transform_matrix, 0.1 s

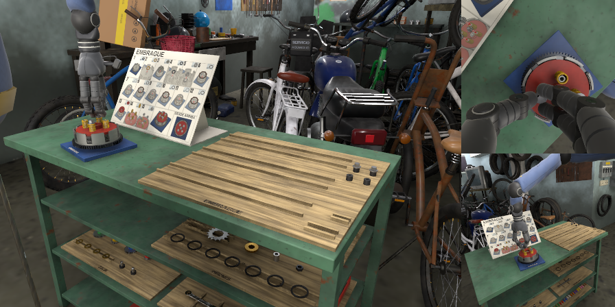R 779 161 112, 1 0 -100, -97 -24 -1, 0, tips 0 -12 176, 15 7 177, -15 11 177. Base. Camera -170 -511 403, 90 24 -37, 25 -97 0
matrix: 0.243 -0.970 0.008 0.779 -0.970 -0.243 0.001 0.161 0.001 -0.008 -1.000 0.112; gripper: 0.000; thumb: 0.000 -0.012 0.176; index: 0.015 0.007 0.177; middle: -0.015 0.011 0.177
base: 0.000 0.000 0.000

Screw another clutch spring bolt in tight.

matrix: -0.223 -0.975 0.006 0.777 -0.975 0.223 0.003 0.160 -0.004 -0.005 -1.000 0.109; thumb: 0.000 -0.005 0.174; index: 0.015 0.004 0.176; middle: -0.015 0.007 0.176
